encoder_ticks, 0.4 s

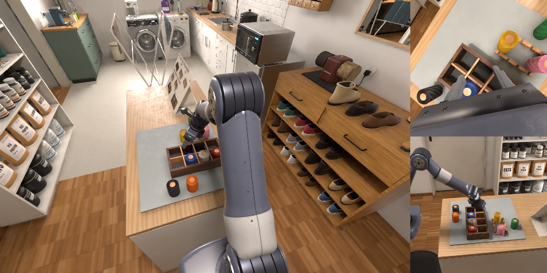R joints 4 44 80 30 45 -75, 610 40 138, 26 33 -91, 79 -62 0, 66. Torso joints 580. Base. Camera 19 130 749, 68 -21 -70, -29 -96 0
2093,2552,2961,2385,2559,1193,66,580,0,0,2048

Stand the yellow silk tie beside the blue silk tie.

2052,2732,2607,2187,2760,1413,66,580,0,0,2048
